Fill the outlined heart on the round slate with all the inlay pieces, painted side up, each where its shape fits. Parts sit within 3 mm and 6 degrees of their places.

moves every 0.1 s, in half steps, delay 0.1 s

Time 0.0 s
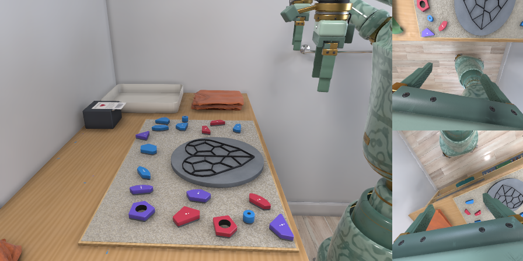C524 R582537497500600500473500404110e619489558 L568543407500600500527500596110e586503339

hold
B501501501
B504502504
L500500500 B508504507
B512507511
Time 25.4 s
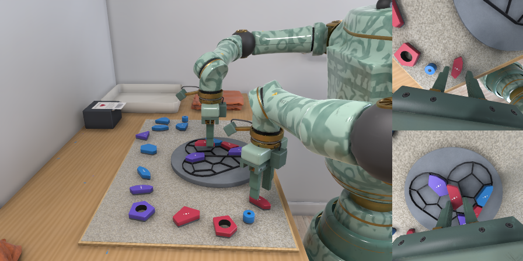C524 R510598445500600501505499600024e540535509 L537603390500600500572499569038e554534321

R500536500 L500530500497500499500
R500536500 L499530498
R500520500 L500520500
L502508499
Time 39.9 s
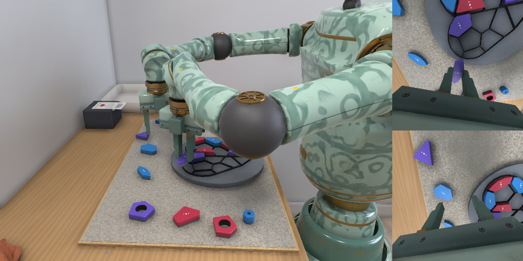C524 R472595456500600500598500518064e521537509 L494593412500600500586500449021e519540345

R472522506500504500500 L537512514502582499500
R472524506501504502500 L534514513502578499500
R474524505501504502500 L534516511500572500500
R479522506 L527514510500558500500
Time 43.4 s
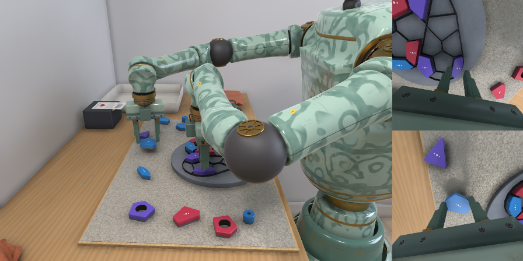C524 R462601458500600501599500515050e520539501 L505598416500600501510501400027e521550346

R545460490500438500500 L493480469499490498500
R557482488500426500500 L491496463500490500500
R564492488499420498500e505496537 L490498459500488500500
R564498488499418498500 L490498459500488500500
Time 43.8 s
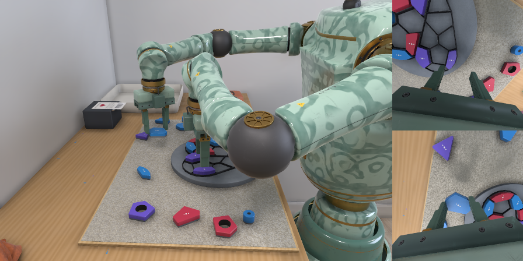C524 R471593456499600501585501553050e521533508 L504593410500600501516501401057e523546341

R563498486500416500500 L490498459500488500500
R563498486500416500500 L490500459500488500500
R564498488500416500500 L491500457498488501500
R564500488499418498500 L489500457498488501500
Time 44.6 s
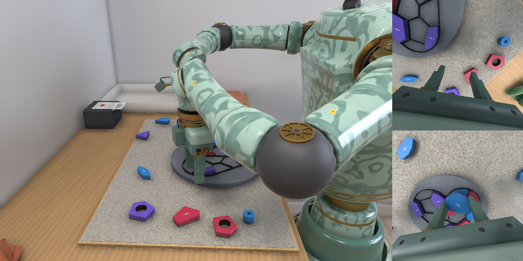C524 R497592450500600500480500598050e522529517 L499593392500600500533500406057e530545328

R564508488500418500500 L489524457500488500500
R560512489500420500500 L490528459500488500500
R555516489500426500500 L492530465500490500500
R545516490499442498500 L494528470498492501500
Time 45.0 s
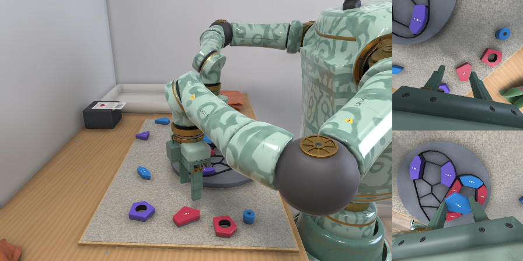C524 R510594448499600500428500570050e523527518 L496598384501600501541500409057e535547323

R533514492499458498500 L494522479498494501500
R518508498500476500500 L498512488
R508502499500490500500 L501504496500498500500
hold
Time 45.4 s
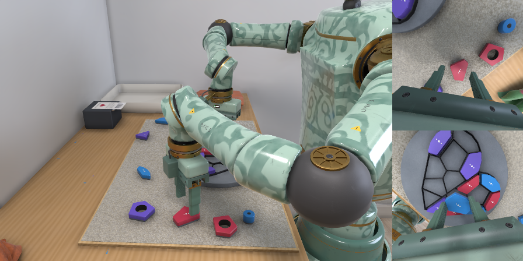C524 R518597446500600500410500543050e522527516 L495603379501600500545500411057e538549321

hold
hold
hold
R503514501501498502500 L500516500
R505530502 L500530500501500502500
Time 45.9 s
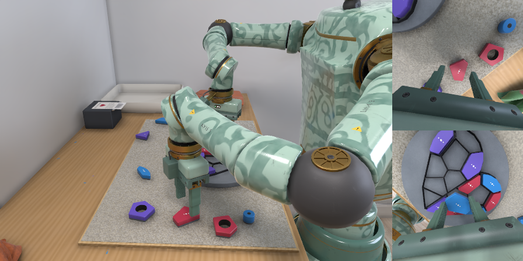C524 R518597446500600500409501542050e522527516 L495603379501600500545500411057e538549321

R504530501 L500530500
R502520499 L501520497
R500508500 L502510499
hold
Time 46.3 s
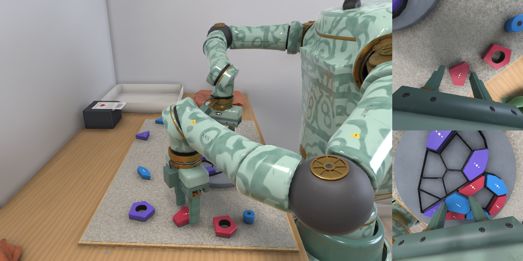C524 R518603446500600500409500541050e522530516 L495608379500600500545500411057e539552321

hold
hold
R502500499502500499510 L500498500500500500460
R502500499502500499506 L500498500500500500460
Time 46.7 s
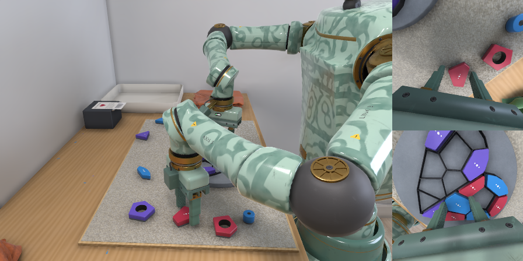C524 R518603446500600500409500541050e522530516 L495609379500600500545500411056e539552321

L500498500500500500460
R501498502 L502498499500500500490
R501484502 L502484499500500500490
R502458499 L502458499500500500490
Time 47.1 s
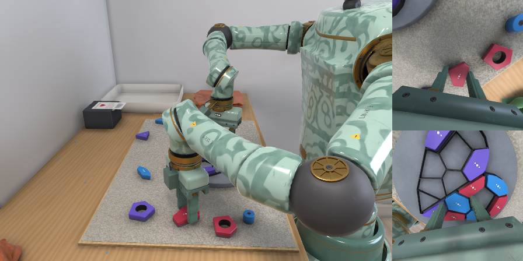C524 R518603446500600501409500541056e522530515 L495609378500600500545500411041e539552321

R496446508 L505438509500492500500
R486452526500496500500 L514430527500480500500
R473470550500494500500 L526442548500462500500
R459484570500492500500 L538460569499444498500
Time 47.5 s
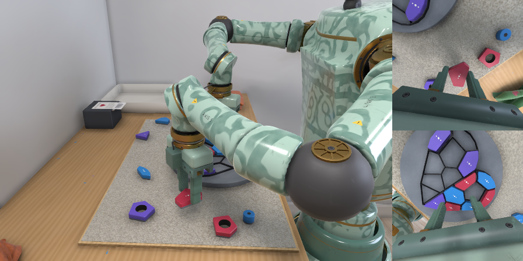C524 R516593450500600501408500539056e523524518 L497596382500600500554501416041e537546321

R452496585500490500500 L544478582499432498500
R446500592500490500500 L547490589499426498500
R445500594500490500500 L548498591500424500500e455486559
R445498594500490500500 L549500591500424500500e455486565
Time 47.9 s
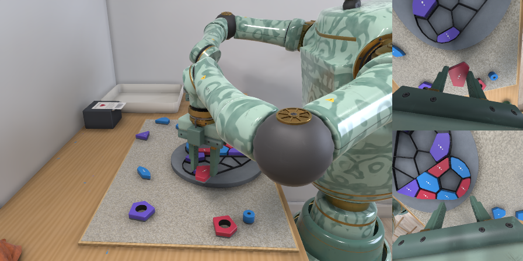C524 R506593467500600500406500533056e528522532 L506593399500600500587500451041e529540329

R446500594500490500500 L550500592502424499500e455482571
R446502594500490500500 L548502593502422499500e458478579
R449516588500490500500 L546508588500426500500e463482581
R451534581501490502500 L544516580500432500500
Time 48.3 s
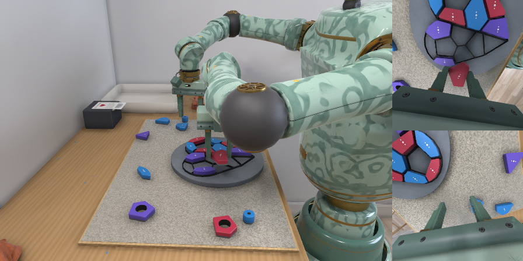C524 R495593487501600499403501526056e535521542 L516593419500600500600500504041e519536344

R460548567503492501500 L536522566502444499500
R472544546 L523520545502460499500
R486530526501496502500 L514514527502476499500
R495514510
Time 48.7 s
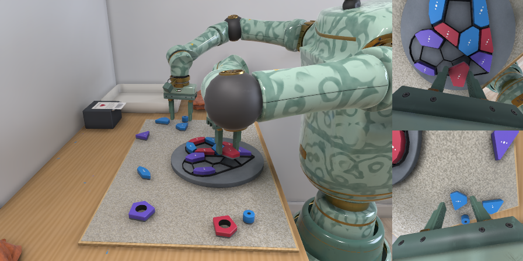C524 R487602500501600500402501521056e537525546 L522598431501600500592499539041e515535359

R499502503500500500500 L503500503
hold
hold
R502516499 L501518502
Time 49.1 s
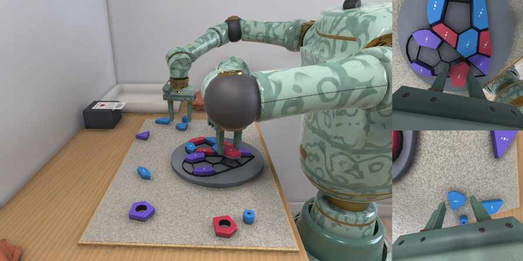C524 R487603501501600500402501521056e538526546 L523598432501600501591499541041e514536360

R502530499 L503534501500502500500
R502530499 L503534501
R499518498 L502520499
R502508499 L502508499
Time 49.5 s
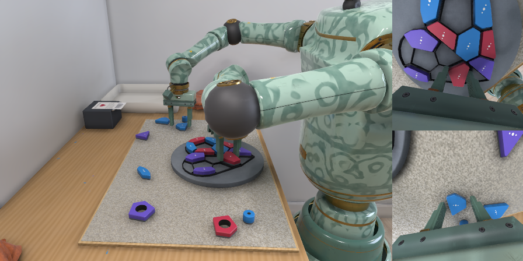C524 R487608501501600500402501521056e537528546 L523604432501600501592499540041e515540361

hold
hold
hold
R500500500500500500460 L502500499500500500510
R500500500500500500460 L502500499500500500507
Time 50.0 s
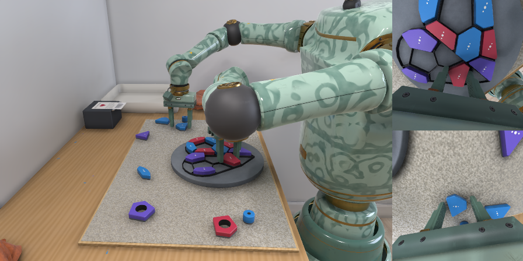C524 R487609500501600500402501521056e537529545 L523605432501600501592499540041e515540360

R502498499500500500460
R502498499501500502490 L500498500
R500484500501500502490 L500484500
R500458500500500500490 L500458500
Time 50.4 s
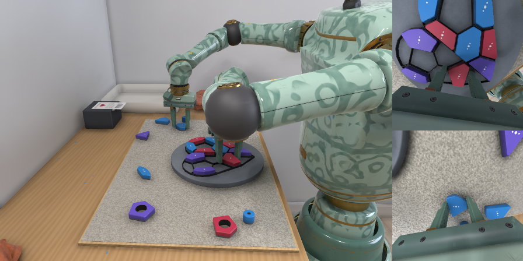C524 R487609500500600500402500521040e537529545 L523605432501600501592499540048e515541360

R507436489500504500500 L493442492501496502500
R514430469500510500500 L480444480500490500500e502462476
R524442443502518499500 L463460462500482500518e509476461
R532458416501526497500 L442480446500472500500
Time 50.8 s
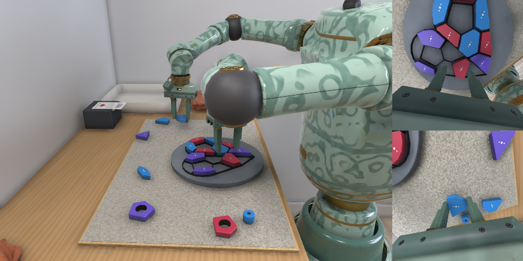C524 R488598498500600500403500524040e538524546 L521595430500600501590499543048e515533358

R538476399500532500500 L430494434500466500500
R543492393500534500500 L426500431500464500500
R544498391498534501500 L424498430500464500500
R543498389498536501500 L423498428500464500500
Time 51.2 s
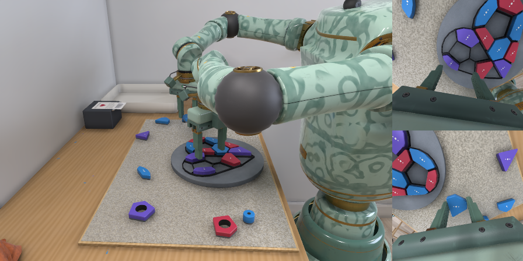C524 R495593478500600501410499545040e532521537 L507593417501600501578499562066e518531346

R545498388500536500500 L423498428498464501500
R543498389500536500500 L424498430498464501500
R544500391497536499500 L421500428499462503500
R546502390497536499500 L421502428501462502500
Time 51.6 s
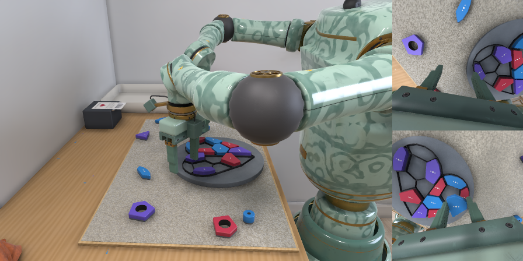C524 R504592455500600501425499566040e524524522 L491593402501600500559499581066e522531338

R541506394498536501500 L427516433500466500500
R538518404500532500500 L433536437500468500500
R531524421500526500500 L443548448499474503500
R523524445498518501500 L460544465499482503500
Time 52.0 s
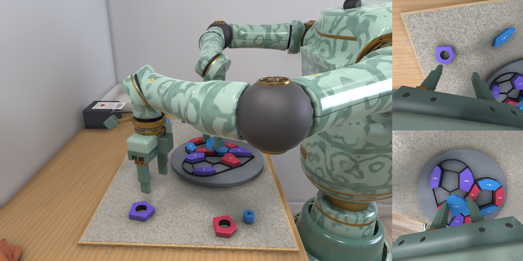C524 R512594432500600501444499583040e520528503 L475597388501600501536499593066e524533335

R514518469498512501500 L479530482499488503500
R506508487 L491514493
R501500497
hold
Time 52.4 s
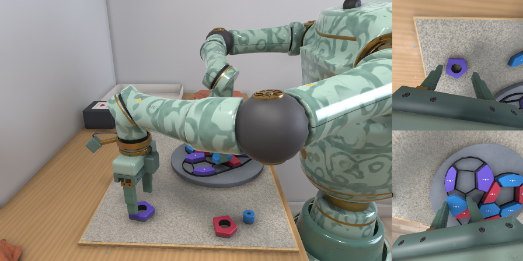C524 R515598424500600500452500588040e520532495 L469603382500600500527499596066e523537336

hold
hold
hold
R501500502 L501498502
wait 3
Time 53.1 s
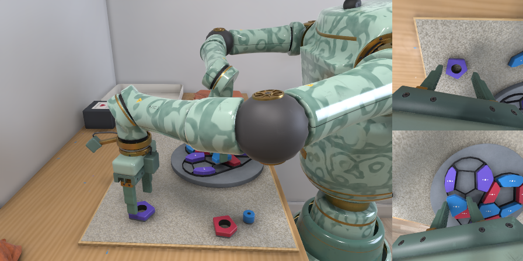C524 R515599425500600500452500588040e520532495 L469603383500600500527500596066e523537336

R502516499 L500510500
R503534497500498500500 L500524500
R501534497e501528497 L500526500
R500520500 L503518501
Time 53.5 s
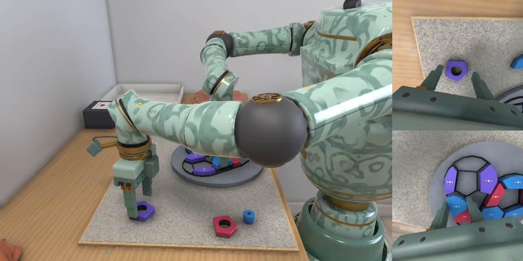C524 R515603424500600500451500587040e520534495 L469607382500600500527500596066e523538337

R503508501 L503508501
hold
hold
hold
R500498500500500500510 L500498500499500498460
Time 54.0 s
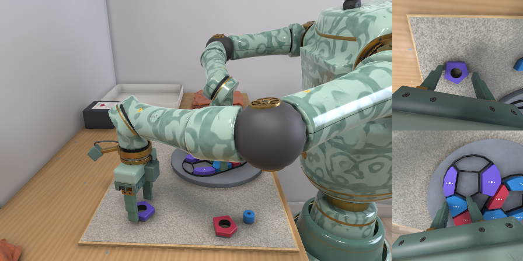C524 R515605424500600500451500587040e520537495 L469608382500600500527500596066e523539337

R500498500500500500505 L500498500499500498460
L500498500500500500460
L502498499501500502490
R503484501 L502484499500500500490
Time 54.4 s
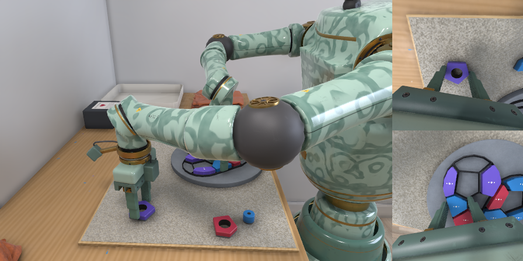C524 R515605424500600500451500587045e520537495 L469608383501600500527500596051e523539337

R503458501 L503458501500500500490
R498442513500504500500 L506438511500510500500
R493442532500510500500 L515432524500524500500
R484458561500520500494 L525442546500542500500
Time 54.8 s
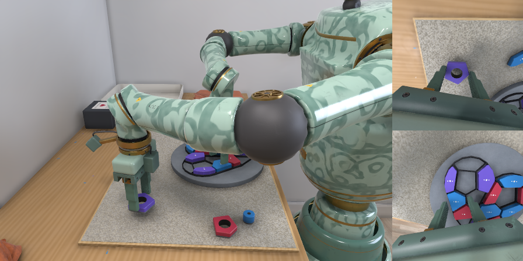C524 R515598425500600500452500588045e520532496 L469601383500600500529500596051e523536336

R477480589500528500500 L537460567500560500500
R473496608500534500500 L544482580500574500500
R467500616502536499500 L548492587500582500500
R468500618502538499500 L549498589499584498500
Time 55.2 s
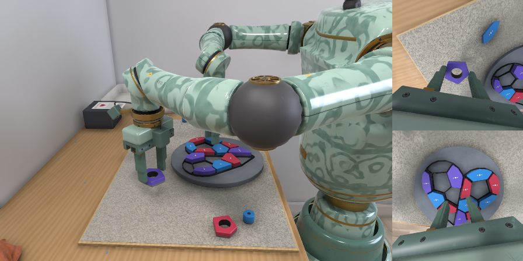C524 R510593442500600500469500595039e521529513 L476593396500600500565500576051e521533340

R468498618502538499500 L549500589499582498500
R469498620500538500500 L549500591500584500500
R469498620500538500500 L549498589502582499500
R469500620503538501500 L551500588502584499500
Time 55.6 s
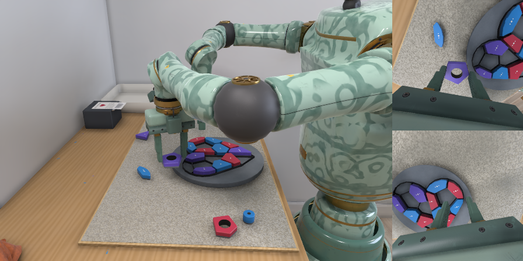C524 R504593467500600500496500600039e529529533 L486592414500600500597500525051e517535350

R468500618503538501500 L549500589502582499500
R468500618500538500500 L549500589501584502500
R468500618500536500500 L549502589501582502500
R469510615502536499500 L547508585500580500500
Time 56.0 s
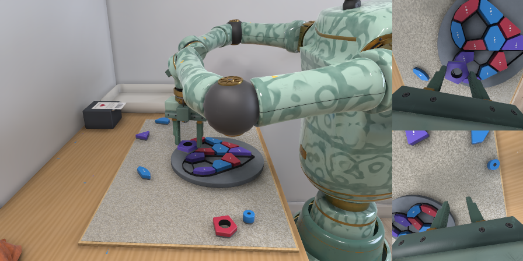C524 R497593492500600500524500597039e540529549 L496593433501600500594499465051e514539363

R473528603503534501500 L540516577500572500500e502536571
R477540585503528501500 L534520564502560499500
R485542559500518500500 L524518544502542499500
R491528533500510500500 L515512524501526502500
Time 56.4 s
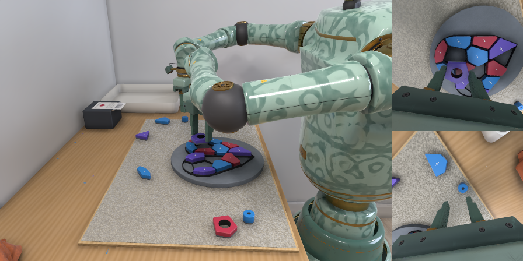C524 R492598514500600500547499588039e548532556 L505596450501600500563499422051e514545378

R497514514
hold
hold
hold
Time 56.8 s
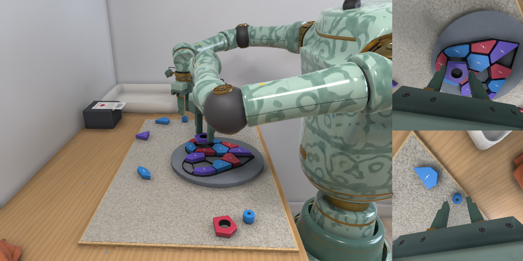C524 R490602518500600500551499586039e549533557 L507597453500600500554500416051e515547381

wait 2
R501498497
hold
R501498497
hold
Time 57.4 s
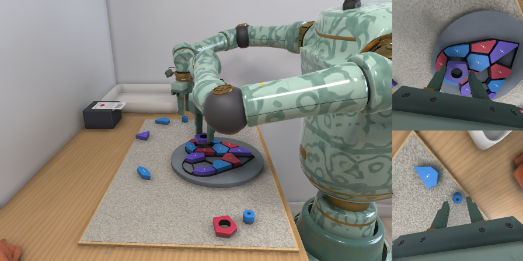C524 R490602518500600500550499586039e549533557 L507597453500600500554500416051e515547381

hold
R502512499 L503514501
R502524499 L503528503
R500526500500502500500 L503530503499502498500
R500518500 L501518502
